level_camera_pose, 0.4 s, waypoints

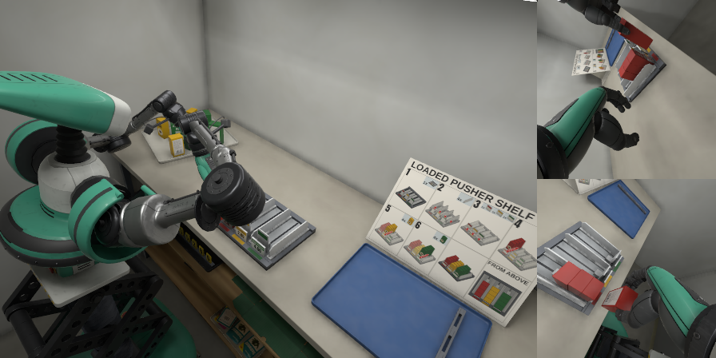R -116 596 709, -13 99 11, 72 17 -68, 39, tips 14 20 124, 23 74 125, 6 74 125, -10 43 56, -22 42 51. L -192 609 937, 26 92 30, -76 0 65, 51, tips 15 -14 125, 24 -79 126, 6 -80 126, -10 -40 66, -22 -39 59. Base. Camera 772, 4 60 80, 100 -6 0
R471649427487599511572517432039t500500500i500500500m500500500r500500500l500500500 L452652484526592530424500565051t500500500i500500500m500500500r500500500l500500500 B500500500

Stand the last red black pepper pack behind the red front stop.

R470652427487599511572517432026t504540484i498477494m499478492r500499501l501499501 L452652484526592530424500565050m500499500r500500499 B500500499
